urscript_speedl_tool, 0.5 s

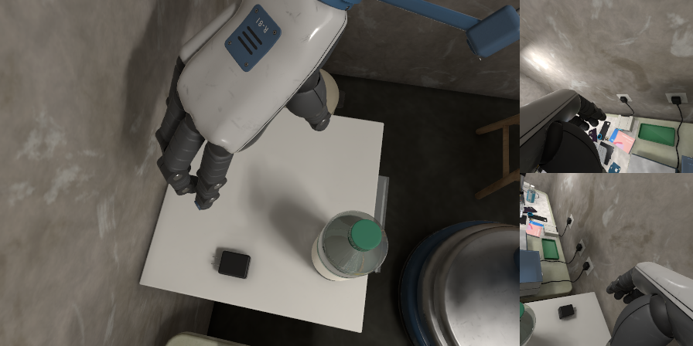R -19 383 151, 0 100 -3, -84 -1 -54, 136, tips 21 -15 175, 30 148 177, 6 149 178, -18 150 173, -40 147 146. L 0 314 -370, 0 100 0, 83 0 55, 136, tips 21 15 175, 30 -148 177, 6 -149 178, -18 -150 173, -40 -147 146. Camera 1531, -5 95 32, 100 5 0

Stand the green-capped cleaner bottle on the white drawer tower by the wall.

speedl(in_tool([0.024, -0.058, 0.046, -0.26, 0.42, 0.31]), a=5) # right
rq_move(0) # right
set_thumb([0.000, 0.000, 0.000]) # right
set_index([0.000, 0.000, 0.000]) # right
set_middle([0.000, 0.000, 0.000]) # right
set_ring([0.000, 0.000, 0.000]) # right
set_little([0.000, 0.000, 0.000]) # right
speedl(in_tool([0.000, 0.000, 0.000, 0.00, 0.00, 0.00]), a=5) # left
rq_move(0) # left
set_thumb([0.000, 0.000, 0.000]) # left
set_index([0.000, 0.000, 0.000]) # left
set_middle([0.000, 0.000, 0.000]) # left
set_ring([0.000, 0.000, 0.000]) # left
set_little([0.000, 0.000, 0.000]) # left
